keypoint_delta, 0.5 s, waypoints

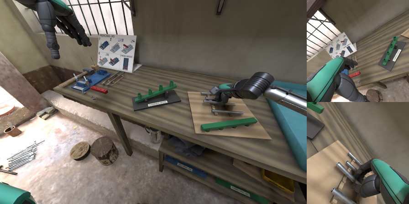R 317 363 393, 15 98 12, 8 -13 99, 7, tips 16 34 125, 24 57 125, 7 56 125, -10 41 57, -22 41 52. L -230 77 329, 0 100 0, -20 0 -98, 96, tips 15 12 123, 21 -106 124, 4 -106 125, -13 -107 122, -28 -104 102. Base. Camera 1257, -2 66 75, 100 4 0

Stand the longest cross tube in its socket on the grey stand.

R470442473443498528446498513t501515495i499494498m499492496r500502499l500500499 L500500500 B500500500
